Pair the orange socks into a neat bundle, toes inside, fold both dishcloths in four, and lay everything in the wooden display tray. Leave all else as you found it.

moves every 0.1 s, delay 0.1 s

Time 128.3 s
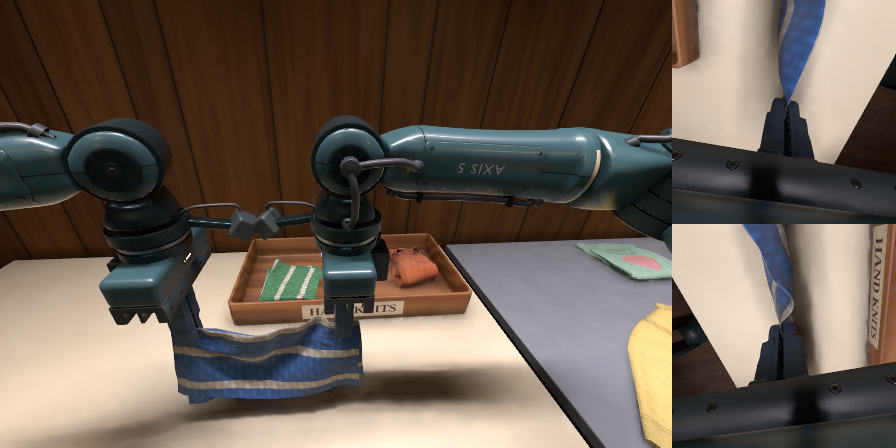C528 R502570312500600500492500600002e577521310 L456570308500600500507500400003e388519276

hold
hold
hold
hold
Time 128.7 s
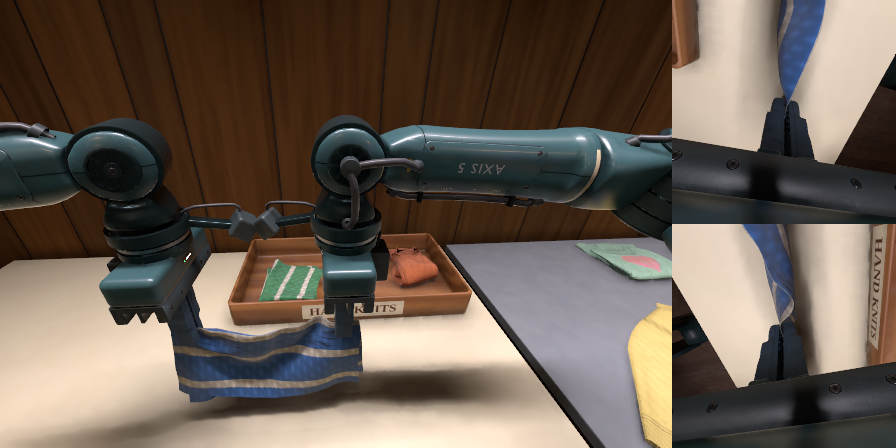C528 R502570312500600500492500600002e577521310 L456570308500600500507500400003e388519276

hold
hold
hold
hold
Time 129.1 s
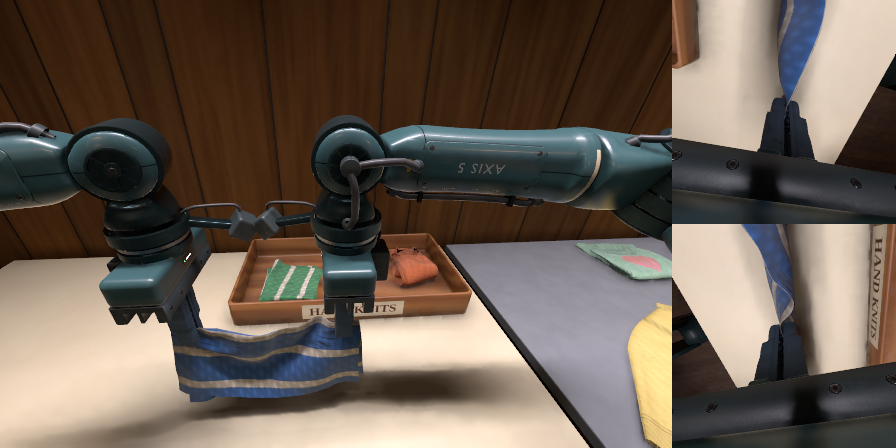C528 R502570312500600500492500600002e577521310 L456570308500600500507500400003e388519276

hold
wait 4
R501500500500500502500 L498500500
R502500500500500503500 L497500500
R503500500500500503500 L497500499
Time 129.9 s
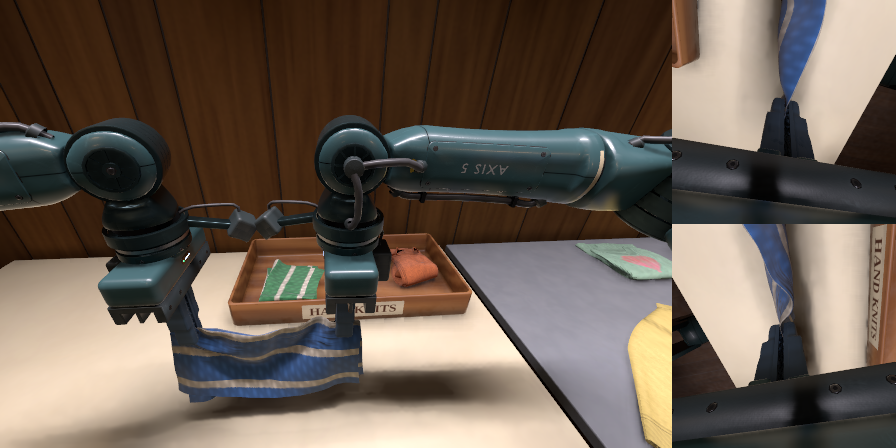C528 R502570312498600500493500600002e578521310 L455570308500600500507500400003e387519276

R503500500500500502500 L498500499
R503500500500500502500 L497500500
R503500500500500503500 L497500500
R503500501500500503500 L497500500
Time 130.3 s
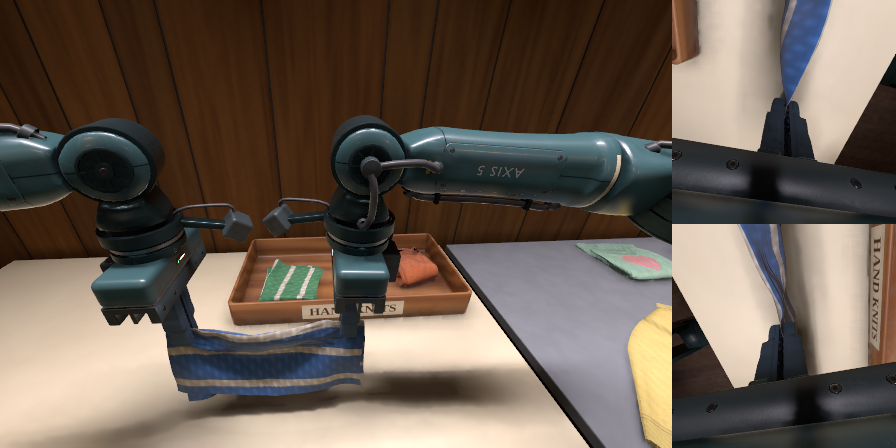C528 R503570312495600500493500600002e581522310 L454570308500600500507500400003e386520275

R502500501499499502500
R501500500
R501500500500500500500
hold
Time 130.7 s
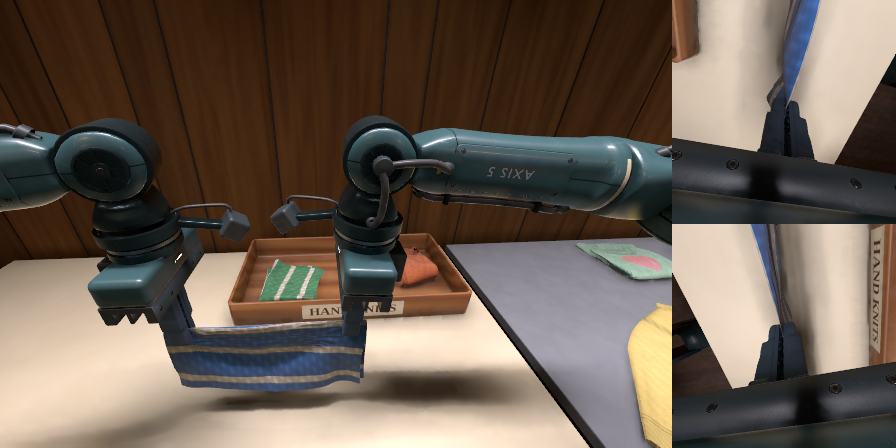C528 R504570312492600499492500600002e584523309 L454570308500600500507500400003e386520275

R500500500
hold
hold
hold
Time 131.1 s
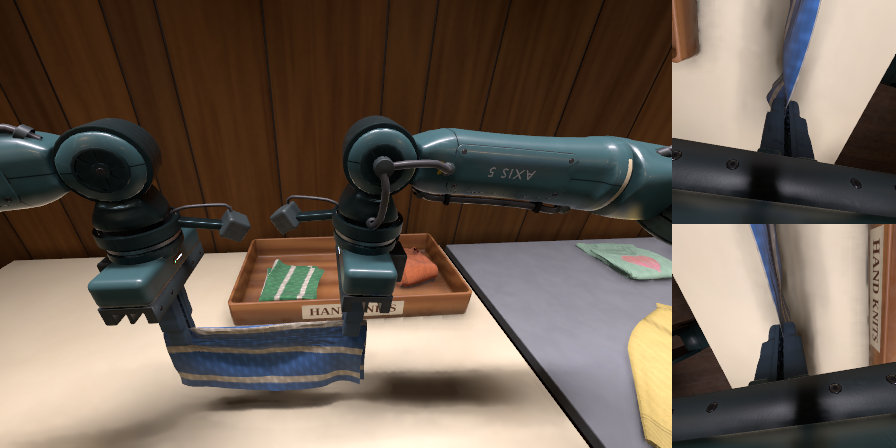C528 R504570312492600499492500600002e584523309 L454570308500600500507500400003e386520275

hold
hold
hold
hold
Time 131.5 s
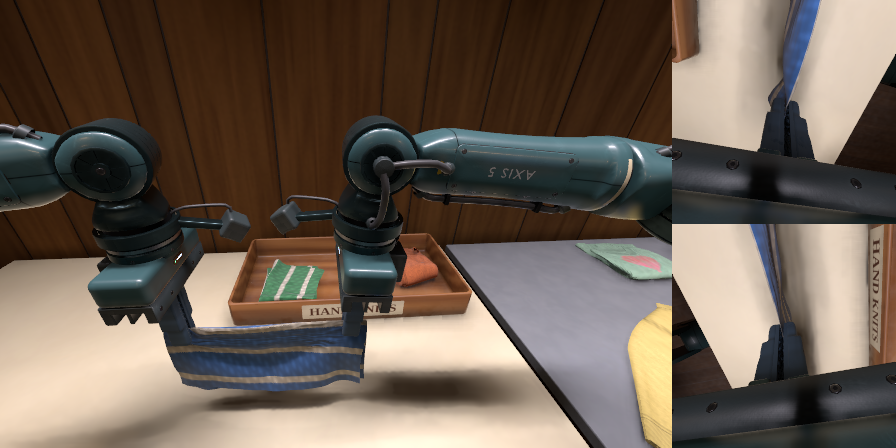C528 R504570312492600499492500600002e584523309 L454570308500600500507500400003e386520275

hold
hold
hold
hold
hold
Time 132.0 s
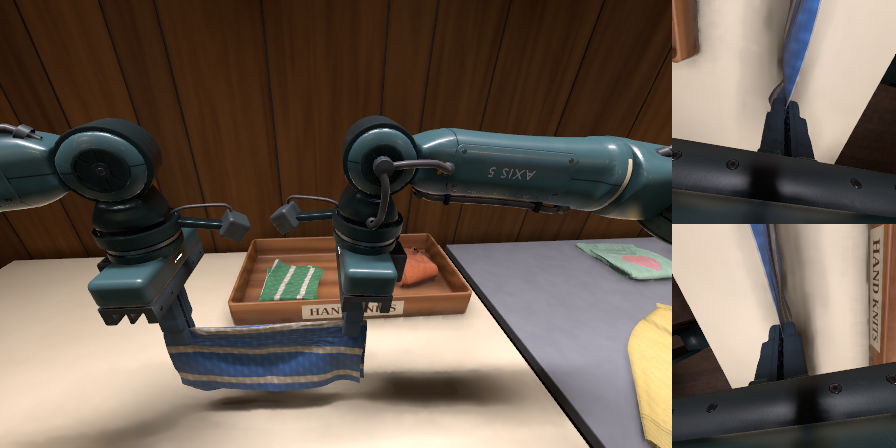C528 R504570312492600499492500600002e584523309 L454570308500600500507500400003e386520275

hold
R501501500500497499500 L501501496500497500500
R504504502501485495500 L509504478499485501500
R507508505502473492500 L517507458499472501500
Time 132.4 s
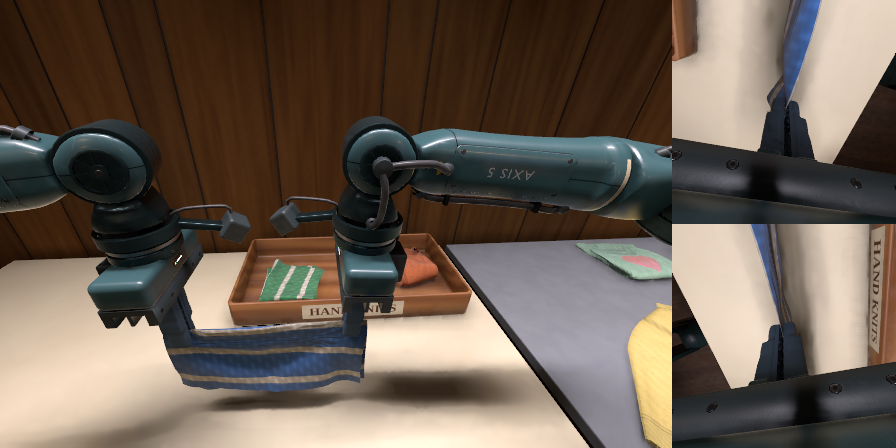C528 R504570312493600499488500599002e584523309 L454570306500600500512500401003e386520275

R505510505502467494500 L523509449499466501500
R502510504501466498500 L526510449499466500500e514480504
R498512504500468500500 L527511455499468500500e520477507
R494513505500473500500 L523513465499472500500e520480509
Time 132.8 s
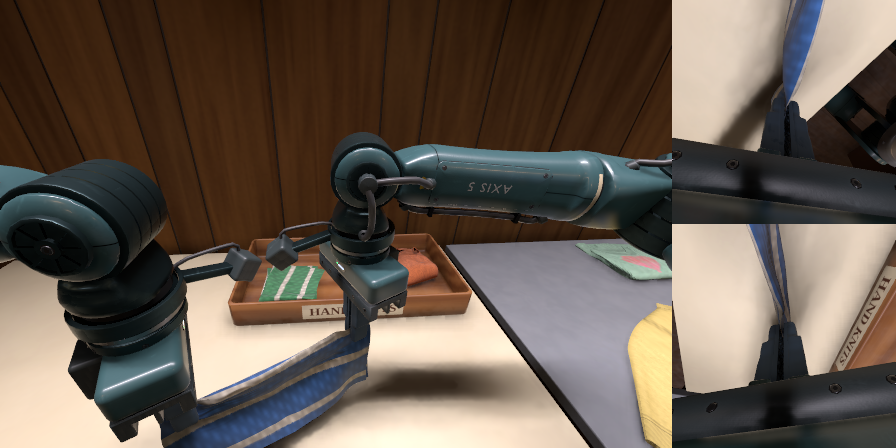C528 R506574314500600500443500582002e581527311 L464574286499600500556501417003e389514276

R489518509500483500500 L508518485499482499500
R484522514500492500500 L492522504499492499500
R480524519 L482524516
R478523521 L478524520
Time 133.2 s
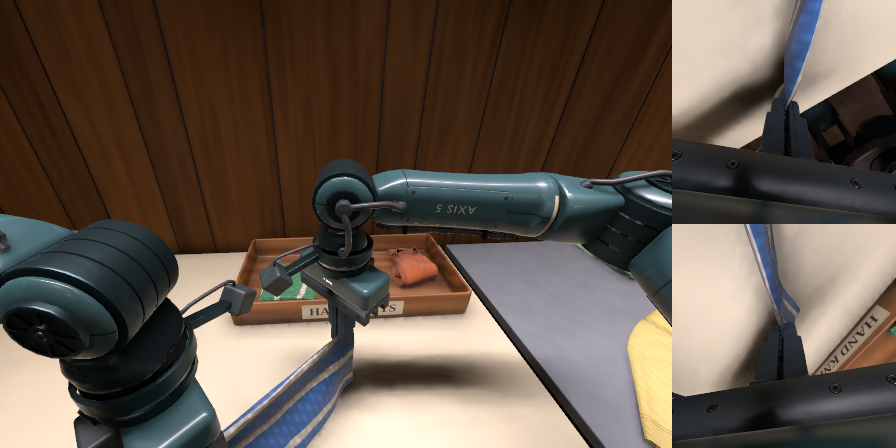C528 R500582319501600499427501568002e577532313 L466582282500600499573499432003e393512278

R479525521 L478525520
R481528519 L480527519
R483529517 L482529518
R484528516 L483529516
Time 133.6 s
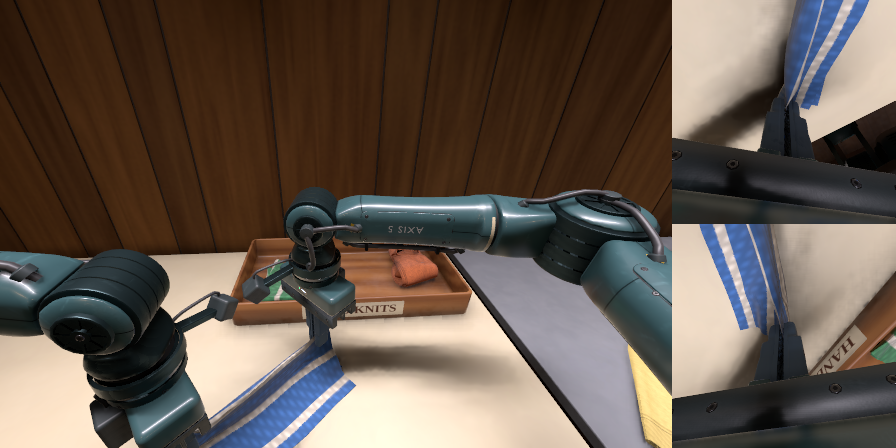C528 R491594327501600499427501568002e567538316 L457594290500600499573499432003e386522275

R486528514 L485528514e493513497
R488526512501500500510 L487525511501500501510
R493516507 L492515507
hold
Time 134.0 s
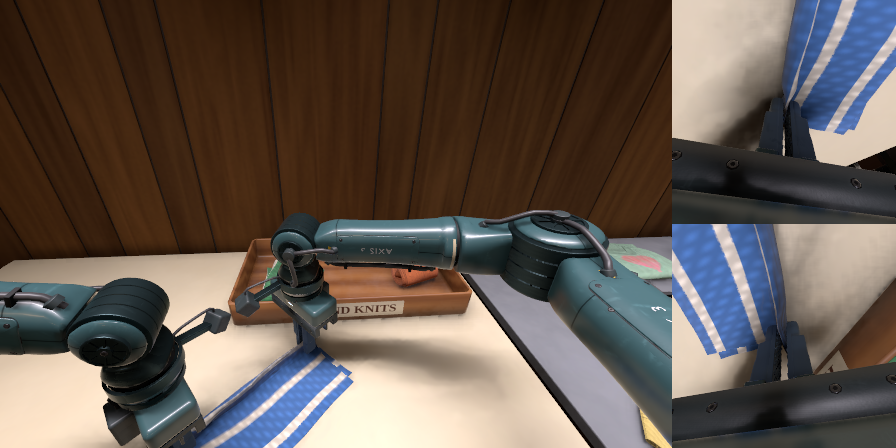C528 R485605333501600500427501568012e559544317 L451605296500600499573500432009e382528274

L500500500
R500499500
hold
hold
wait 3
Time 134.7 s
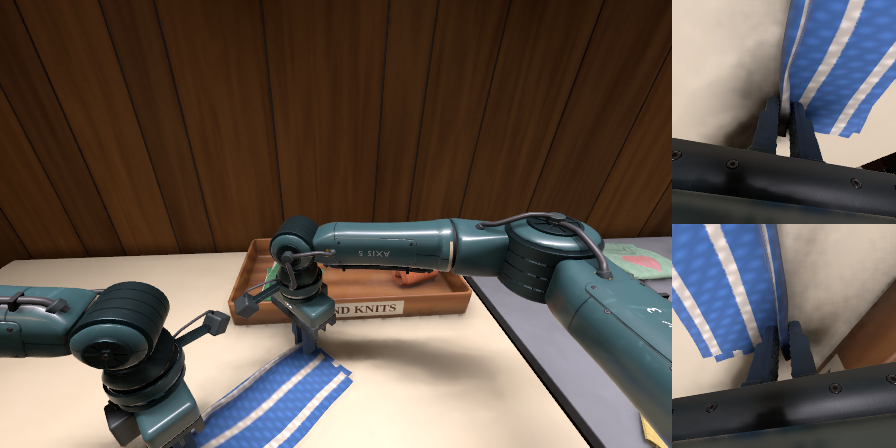C528 R485605333501600500427500568012e559545317 L450605296499600500573500432013e382529274

L500500500500500500497
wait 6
L500500500500500500503
hold
hold
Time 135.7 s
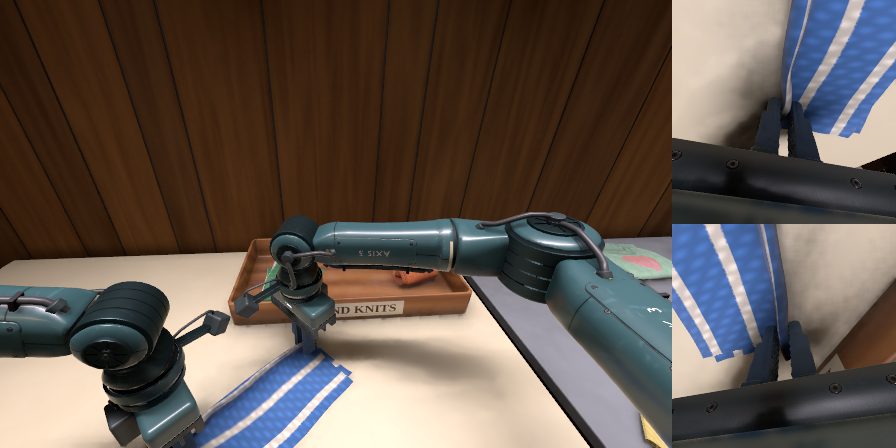C528 R485605333500600500427500568012e559545317 L450605296499600500573500432010e382529274

hold
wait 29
R499500501500500500504 L500500501500500500504
R495500505 L495499505
R491499509500500500505 L490499509500500500503
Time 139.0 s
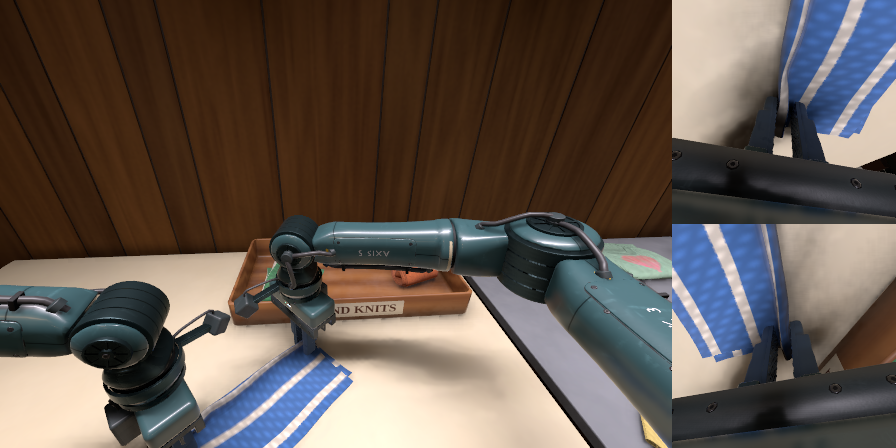C528 R485605333500600500427500568016e559545317 L450605296499600500573500432017e382529274

R489499510 L489500511
R490501509 L491501510
R493504507 L493503507
R496505505 L495505504
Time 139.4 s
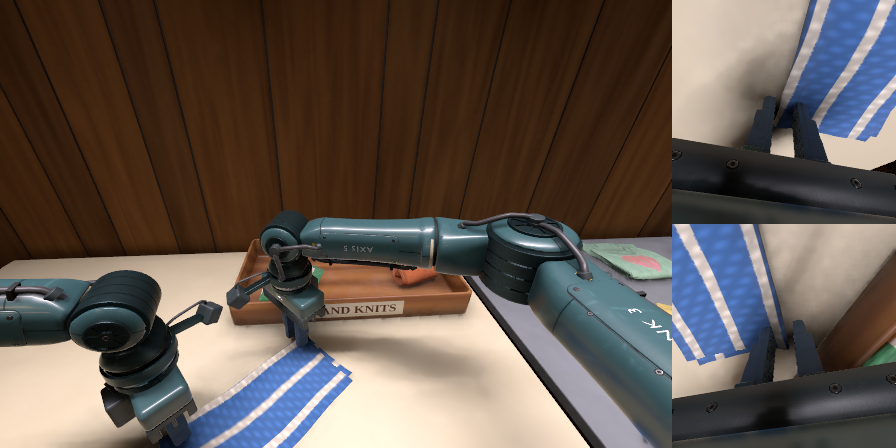C528 R480605337501600500427500568020e553545317 L446605300500600499573500432019e380530272

R498504502 L498504502
hold
R500501500
hold
R501499499 L500498499
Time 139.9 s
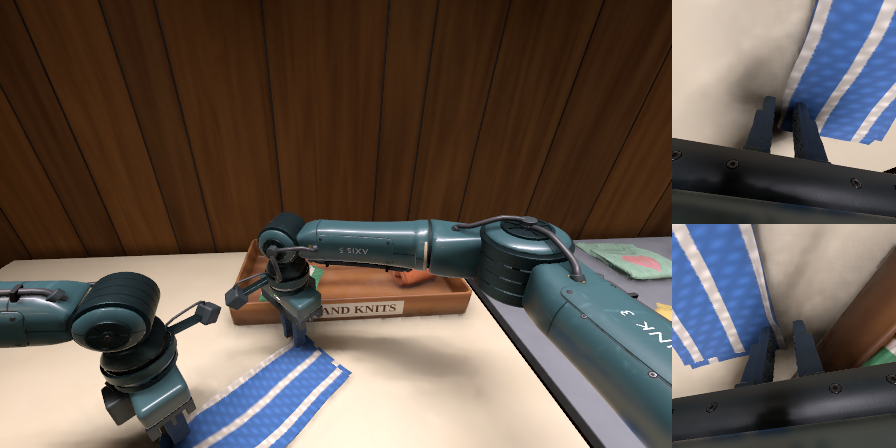C528 R480606338500600500427500568020e552546317 L445606301500600500573500432019e380531271

R505488495498502502500 L503488498501502498500
R509478488496506504505 L506478498503506496506
R512480477496517506500 L506481507505517494500
R512490468495528507507e534496498 L504491518505528493511e495501493
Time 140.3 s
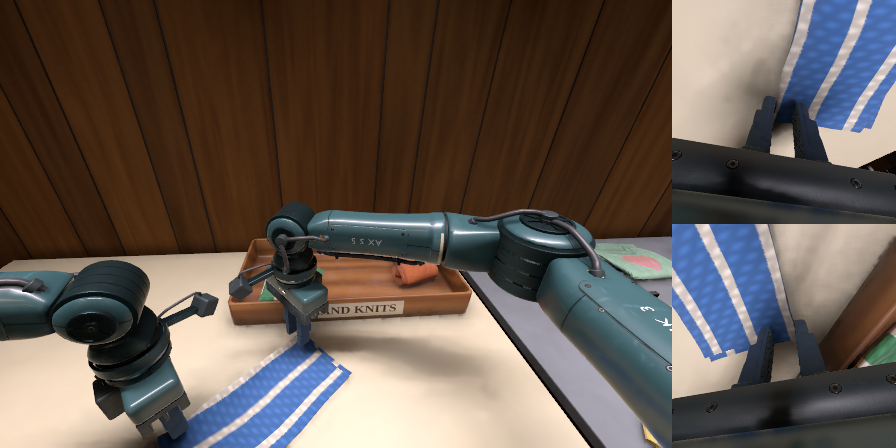C528 R482600334496600497432500573025e556544317 L447600301503600502568499427024e379529269

R508497464495535508500 L505497524505535492500e498503498
R504498463495537509506 L509499523504538491505e500505503
R498499465497538510500 L514499521503538490500e504507509
R495499469498539510505 L519499518502538490505e507507514
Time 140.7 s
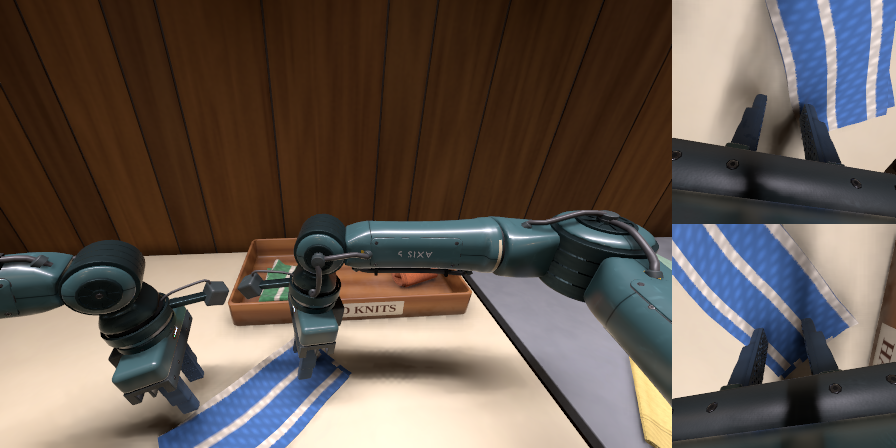C528 R486599319481598496477499597036e570544316 L450599310518598503523499403036e378531268

R492499474499538510500 L522500513501538490500e512506519
R489499478501538510504 L524500509499538490505
R488500483502537509500 L525500505498537490500
R488502487502534507500 L524503500497534492500
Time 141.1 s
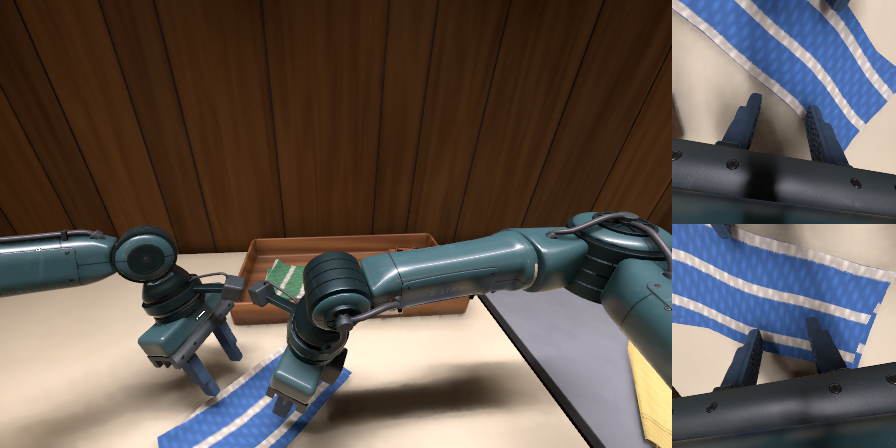C528 R482599308469594512532499595045e574543315 L459599316530595488467499406046e382534276

R491509492501527505500 L520510496498526495500
R494515496501519502500 L516515494499518498500
R497512499500510500500 L509511496500509499500
hold
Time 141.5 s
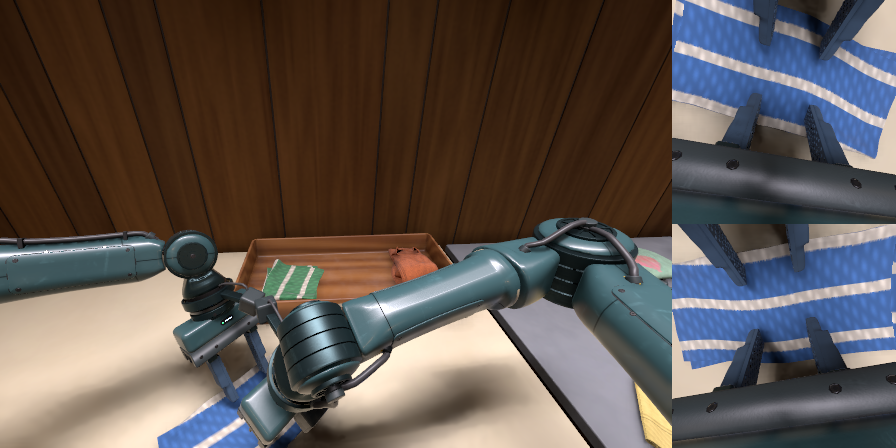C528 R479603305470592525563500578045e567546316 L468603314530592475436499423046e390539285

hold
hold
R500501501 L500501500
R499505503500499500500 L499506502501499500500
R497508506500498500500 L498510504501498501500
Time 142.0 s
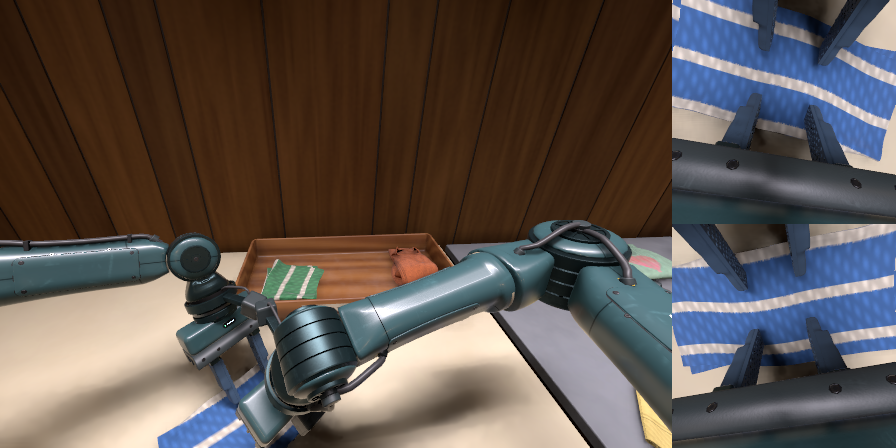C528 R478604305470592525564500577045e566547317 L468604314530592475436500423046e390539286

R497507505 L499509504
R498504502 L501506501
R499503500 L501506499
R499503501500500500496 L500505499500500500495
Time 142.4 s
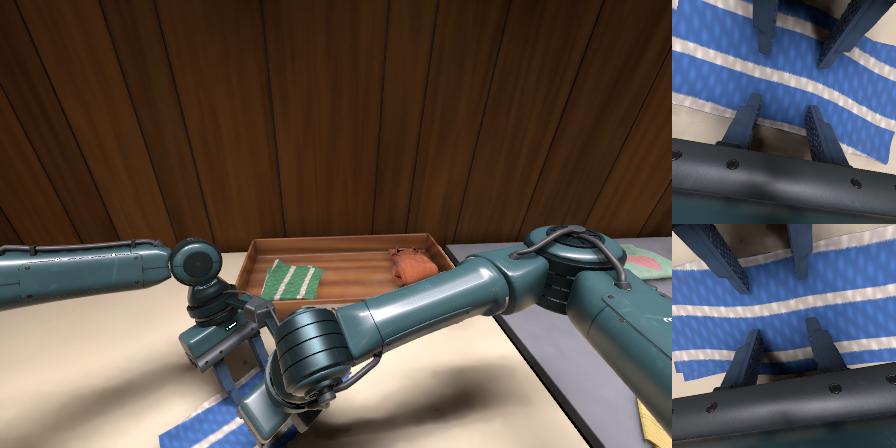C528 R477606307470592525563500578045e566548317 L467606315530592476437500422046e391540287

R499504501
R499504500 L499505499
R500504501 L500504500
R500504501499500500497 L501505501499500500497
